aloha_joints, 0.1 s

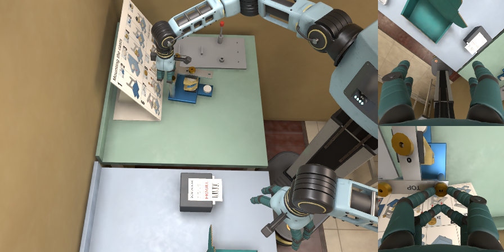R joints -1 81 -8 76 -97 78 124, 383 -601 143, 0 0 -100, 74 68 0, 18, tips 18 -17 130, 19 18 131, -19 5 126, -19 -5 126. L joints 109 14 -94 70 -73 96 -33, 519 32 386, 0 0 -100, 0 -100 0, 112, tips 19 66 131, 19 -66 131, -19 -66 131, -19 66 131. Torso joints 853. Camera 799 17 1139, -31 -35 -88, -78 63 2
[1.896, 0.237, -1.646, 1.228, -1.274, 1.678, -0.575, 1.00, 0.019, 0.066, 0.131, 0.019, -0.066, 0.131, -0.019, -0.066, 0.131, -0.019, 0.066, 0.131, -0.025, 1.407, -0.146, 1.323, -1.689, 1.365, 2.173, 0.17, 0.018, -0.017, 0.130, 0.019, 0.018, 0.131, -0.019, 0.005, 0.126, -0.019, -0.005, 0.126, 0.853]

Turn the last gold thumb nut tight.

[1.897, 0.239, -1.646, 1.231, -1.274, 1.678, -0.574, 1.00, 0.019, 0.066, 0.131, 0.019, -0.066, 0.131, -0.019, -0.066, 0.131, -0.019, 0.066, 0.131, -0.069, 1.429, -0.127, 1.328, -1.661, 1.347, 2.335, 0.03, 0.019, 0.009, 0.118, 0.019, -0.020, 0.108, -0.019, -0.017, 0.111, -0.019, 0.017, 0.111, 0.853]
